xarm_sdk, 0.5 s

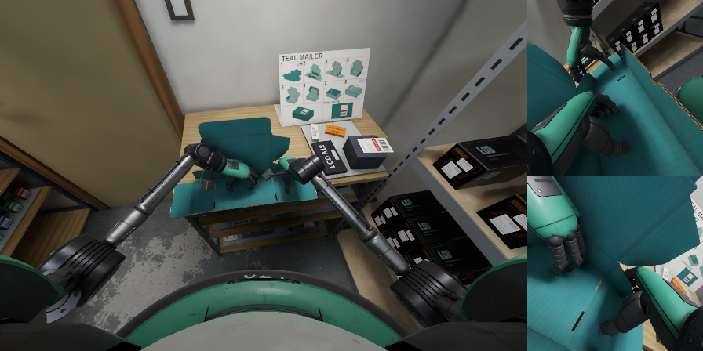R 470 -76 852, 2 3 -100, 98 18 2, 86, tips 15 -2 125, 16 103 123, 3 96 125, -12 97 121, -27 93 108. L 443 80 837, 0 1 -100, -20 98 1, 59, tips 15 -9 125, 23 -79 125, 4 -86 124, -13 -91 122, -27 -93 108. Base. Head 0 53. Camera 83 -2 1410, 59 0 -81, 0 -100 0
right.set_servo_cartesian([469.8, -76.4, 851.9, 178.7, -1.3, 100.5])
right.set_gripper_position(765)
right.move_thumb(14.7, -1.8, 124.9)
right.move_index(15.8, 103.0, 122.9)
right.move_middle(3.5, 96.3, 125.4)
right.move_ring(-12.4, 97.1, 121.3)
right.move_little(-26.7, 93.3, 107.6)
left.set_servo_cartesian([443.2, 80.1, 837.1, 179.6, -0.2, -168.5])
left.set_gripper_position(518)
left.move_thumb(15.1, -9.1, 124.8)
left.move_index(22.5, -79.0, 124.9)
left.move_middle(4.4, -86.2, 124.4)
left.move_ring(-12.7, -90.8, 121.9)
left.move_little(-27.3, -92.7, 108.0)
base.move(0.0, 0.0, 0.0)
head.move(-0.1, 52.6)

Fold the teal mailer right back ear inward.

right.set_servo_cartesian([461.0, -39.1, 840.5, 179.9, -0.6, 101.5])
right.set_gripper_position(713)
right.move_thumb(14.8, -2.1, 124.8)
right.move_index(24.3, 89.3, 126.9)
right.move_middle(3.9, 95.9, 125.5)
right.move_ring(-12.4, 96.9, 121.3)
right.move_little(-27.5, 96.7, 105.8)
left.set_servo_cartesian([444.1, 82.7, 826.3, 178.4, -0.4, -168.3])
left.set_gripper_position(614)
left.move_thumb(15.2, -5.7, 124.8)
left.move_index(21.3, -89.5, 125.8)
left.move_middle(4.1, -89.4, 125.0)
left.move_ring(-12.7, -91.3, 121.9)
left.move_little(-27.2, -93.2, 108.1)
base.move(-0.1, 0.1, 0.0)
head.move(0.1, 52.5)
